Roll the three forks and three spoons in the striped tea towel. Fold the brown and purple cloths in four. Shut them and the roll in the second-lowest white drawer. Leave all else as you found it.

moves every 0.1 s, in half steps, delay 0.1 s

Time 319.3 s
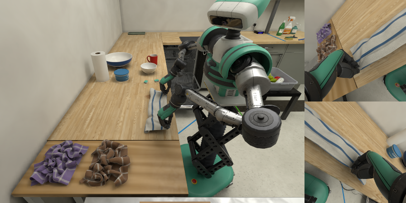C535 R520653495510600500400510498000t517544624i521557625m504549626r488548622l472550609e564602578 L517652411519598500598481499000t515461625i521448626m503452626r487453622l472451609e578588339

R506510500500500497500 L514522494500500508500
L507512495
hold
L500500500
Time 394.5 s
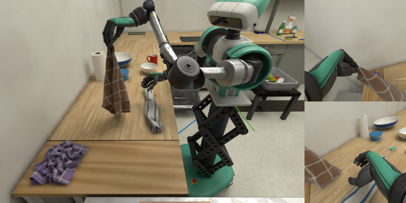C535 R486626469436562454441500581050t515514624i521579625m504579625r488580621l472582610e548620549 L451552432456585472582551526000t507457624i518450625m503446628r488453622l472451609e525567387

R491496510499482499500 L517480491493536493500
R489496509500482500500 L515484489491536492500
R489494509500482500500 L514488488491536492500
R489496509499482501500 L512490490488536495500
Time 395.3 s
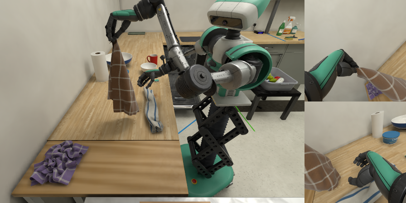C535 R481625471450561438422500563050t515514624i521579625m504579625r488580621l472582610e553613563 L457546428452586482586543474000t507457624i518450625m503446628r488453622l472451609e531569372

R485498508497482500500 L511494491486536498500
R483496506497482500500 L512494490487534496500
R483496506499482501500 L511494491487534496500
R482496505500482500500 L510494493487534496500
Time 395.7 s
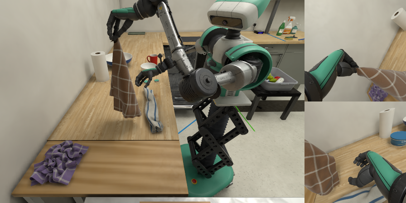C535 R478624472459560431415501552050t515514624i521579625m504579625r488580621l472582610e555609568 L459545426449585486577538449000t506456624i518450625m503446628r488453622l472451609e534570368

R482496505500482500500 L510496493487534496500
R483496504499482501500 L510496493487536496500
R485498502499482501500 L510498493486536498500e507496490
R485496502499482501500e500482511 L510498493486534498500
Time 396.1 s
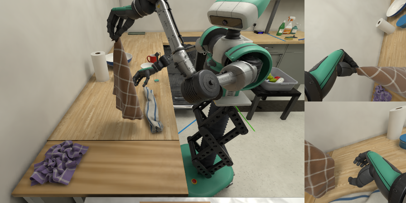C535 R475623473468559426408500540050t515514624i521579625m504579625r488580621l472582610e556606571 L461544425448585491562530428000t506456624i518450625m503446628r488453622l472451609e535570366

R485496502499484499500 L510498493487534499500
R483490501499484501500 L510494495492536500500
R486502501500484500500 L508506494492538500500
R484498499500482500500 L508500494493538502500
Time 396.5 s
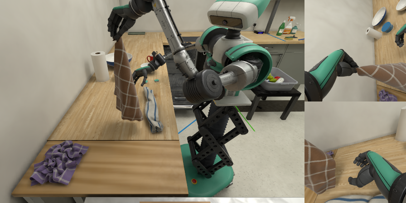C535 R472623473477559423404500529050t515514624i521579625m504579625r488580621l472582610e556602572 L463544424447585497542523412000t506456624i518451625m503446628r488453622l472451609e537569364

R484496496499482499500 L508498494492536500500
R486496495499484499500 L508500494490536502500
R486496495499484501500 L507498495490536502500
R486496495500482500500 L507500493492536500500
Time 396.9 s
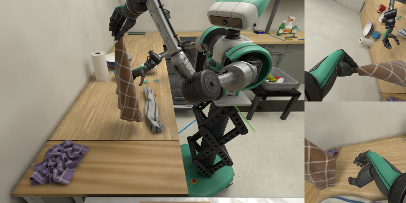C535 R469622472487558420401501517050t515514624i521579625m504579625r488580621l472582610e554599573 L464544423446584506516517403000t506456624i518451625m503446628r488453622l472451609e536569365

R484496494500482500500 L508498494492536500500i502513495
R486496492500484500500 L507500495492536503500
R486496492500484500500 L504498496492536503500
R486496492500484500500e480480490 L504500496492538500500
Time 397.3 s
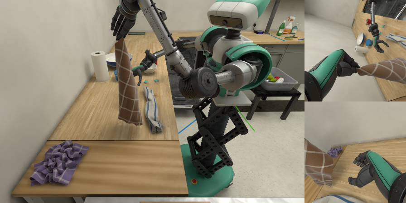C535 R466621470497558419400501504050t515514624i521579625m504579625r488580621l472582610e550596571 L466544422447584515490511401000t508457624i522453625m503446628r488453622l472451609e534568368

R484496491499484501500e480480490 L506500497492536500500
R488496492499486501500 L504500498493528502500
R493496493500490500500 L504498498493520502500
R497498497 L504498498497512500500
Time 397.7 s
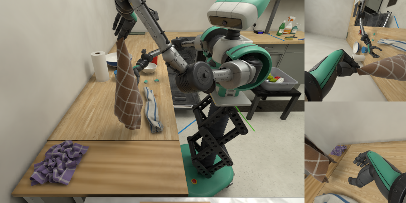C535 R464621468505558418400500493050t515514624i521579625m504579625r488580621l472582610e546592569 L466544422451584522468506406000t508457624i522453625m503446628r488453622l472451609e532565373

R499498499 L501498499499504499500
hold
hold
hold
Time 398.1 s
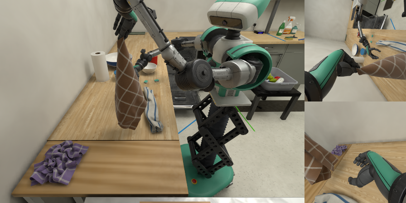C535 R463621468506558419400500492050t515514624i521579625m504579625r488580621l472582610e546592568 L467544422452585523464505407000t508457624i522453625m503446628r488453622l472451609e531563374

hold
hold
hold
hold
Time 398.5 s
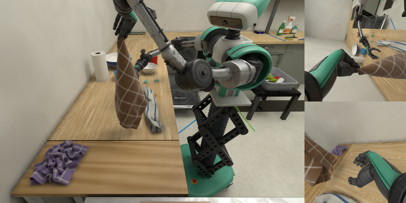C535 R463621468506558419400500493050t515514624i521579625m504579625r488580621l472582610e546592568 L467544422452585523464505407000t508457624i522453625m503446628r488453622l472451609e531563374

hold
hold
hold
hold
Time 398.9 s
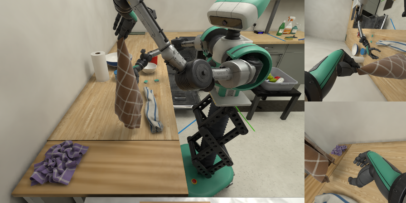C535 R463621468506558419400500493050t515514624i521579625m504579625r488580621l472582610e546592568 L467544422452585523464505407000t508457624i522453625m503446628r488453622l472451609e531563374

hold
hold
hold
hold
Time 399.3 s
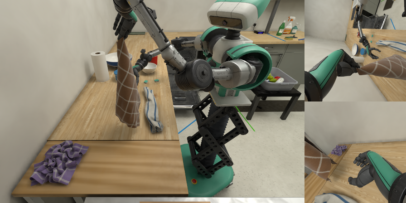C535 R463621468506558419400500493050t515514624i521579625m504579625r488580621l472582610e546592568 L467544422452585523464505407000t508457624i522453625m503446628r488453622l472451609e531563374

hold
hold
hold
hold
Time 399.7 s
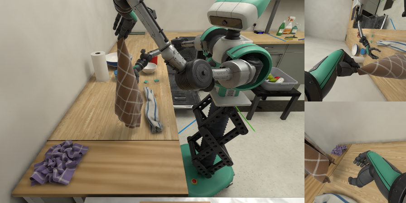C535 R463621468506558419400500493050t515514624i521579625m504579625r488580621l472582610e546592568 L467544422452585523464505407000t508457624i522453625m503446628r488453622l472451609e531563374

hold
hold
hold
hold
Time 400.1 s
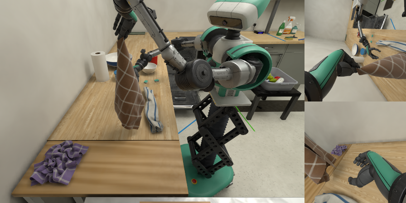C535 R463621468506558419400500493050t515514624i521579625m504579625r488580621l472582610e546592568 L467544422452585523464505407000t508457624i522453625m503446628r488453622l472451609e531563374

hold
hold
hold
hold
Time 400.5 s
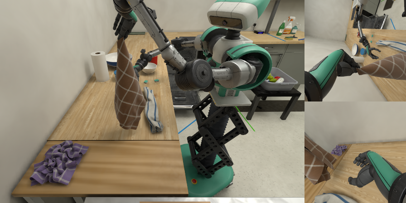C535 R463621468506558419400500493050t515514624i521579625m504579625r488580621l472582610e546592568 L467544422452585523464505407000t508457624i522453625m503446628r488453622l472451609e531563374

hold
hold
hold
hold
